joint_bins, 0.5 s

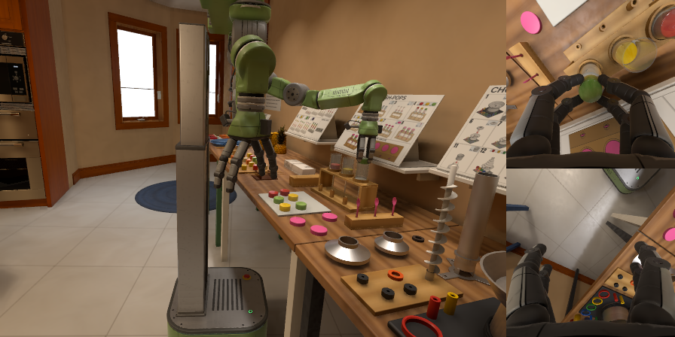R joints 92 -18 79 55 113 156 -23, 67 -603 238, 0 0 -100, 71 70 0, 126, tips 18 -74 147, 18 74 147, -18 74 147, -18 -74 147. L joints -37 47 14 39 136 125 64, 558 -159 201, 0 0 -100, 33 94 0, 19, tips 19 18 146, 18 -18 146, -18 -18 146, -18 18 146. Torso joints 794. Base. Camera 18 -1222 415, 9 97 -24, 100 -8 5

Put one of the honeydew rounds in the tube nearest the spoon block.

128 128 128 128 128 128 128 255 128 128 128 128 128 128 128 128 128 128 128 128 128 128 127 128 129 127 129 50 129 132 128 128 122 129 128 123 129 128 134 129 128 128 128 128
